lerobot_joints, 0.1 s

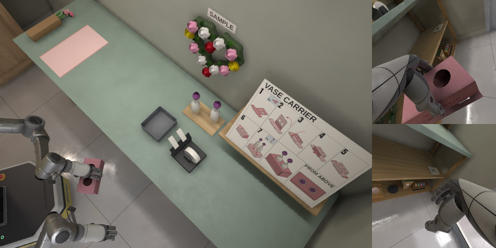R joints 35 55 -25 113 35 -94 61, 658 -388 711, -1 0 -100, 93 -38 -1, 55, tips 13 15 134, 25 87 135, 7 87 135, -11 87 131. L joints 44 12 -56 104 14 -87 52, 597 -89 599, 3 -1 -100, -93 37 -4, 88, tips 10 2 133, 25 -102 136, 7 -102 135, -11 -102 131. Torso joints 452. Base. Camera 1006 -508 1930, 12 38 -91, 95 -30 0
{"right_j1.pos": 34.6, "right_j2.pos": 55.0, "right_j3.pos": -25.2, "right_j4.pos": 113.2, "right_j5.pos": 35.1, "right_j6.pos": -94.2, "right_j7.pos": 61.4, "right_grip.pos": 53, "right_thumb_x.pos": 12.8, "right_thumb_y.pos": 15.5, "right_thumb_z.pos": 134.3, "right_index_x.pos": 24.6, "right_index_y.pos": 86.7, "right_index_z.pos": 135.4, "right_middle_x.pos": 6.7, "right_middle_y.pos": 86.7, "right_middle_z.pos": 135.3, "right_ring_x.pos": -11.2, "right_ring_y.pos": 87.4, "right_ring_z.pos": 131.1, "left_j1.pos": 43.7, "left_j2.pos": 12.0, "left_j3.pos": -56.3, "left_j4.pos": 103.8, "left_j5.pos": 13.8, "left_j6.pos": -86.6, "left_j7.pos": 52.5, "left_grip.pos": 85, "left_thumb_x.pos": 10.0, "left_thumb_y.pos": 2.3, "left_thumb_z.pos": 133.3, "left_index_x.pos": 25.1, "left_index_y.pos": -102.4, "left_index_z.pos": 135.9, "left_middle_x.pos": 7.1, "left_middle_y.pos": -102.1, "left_middle_z.pos": 135.1, "left_ring_x.pos": -10.6, "left_ring_y.pos": -102.0, "left_ring_z.pos": 131.1, "t1.pos": 451.6, "forward.pos": 0.0, "left.pos": 0.0, "turn_left.pos": 0.0}

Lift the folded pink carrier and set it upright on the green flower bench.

{"right_j1.pos": 34.0, "right_j2.pos": 54.7, "right_j3.pos": -25.3, "right_j4.pos": 113.1, "right_j5.pos": 34.5, "right_j6.pos": -93.7, "right_j7.pos": 61.2, "right_grip.pos": 53, "right_thumb_x.pos": 12.9, "right_thumb_y.pos": 15.6, "right_thumb_z.pos": 134.3, "right_index_x.pos": 24.6, "right_index_y.pos": 86.0, "right_index_z.pos": 135.4, "right_middle_x.pos": 6.7, "right_middle_y.pos": 86.1, "right_middle_z.pos": 135.3, "right_ring_x.pos": -11.2, "right_ring_y.pos": 87.5, "right_ring_z.pos": 131.2, "left_j1.pos": 43.3, "left_j2.pos": 11.9, "left_j3.pos": -56.7, "left_j4.pos": 103.3, "left_j5.pos": 13.3, "left_j6.pos": -85.9, "left_j7.pos": 52.5, "left_grip.pos": 71, "left_thumb_x.pos": 1.9, "left_thumb_y.pos": -16.6, "left_thumb_z.pos": 133.6, "left_index_x.pos": 24.3, "left_index_y.pos": -95.7, "left_index_z.pos": 136.8, "left_middle_x.pos": 6.8, "left_middle_y.pos": -95.7, "left_middle_z.pos": 135.0, "left_ring_x.pos": -10.5, "left_ring_y.pos": -97.2, "left_ring_z.pos": 131.4, "t1.pos": 477.2, "forward.pos": -0.2, "left.pos": -0.1, "turn_left.pos": 0.0}
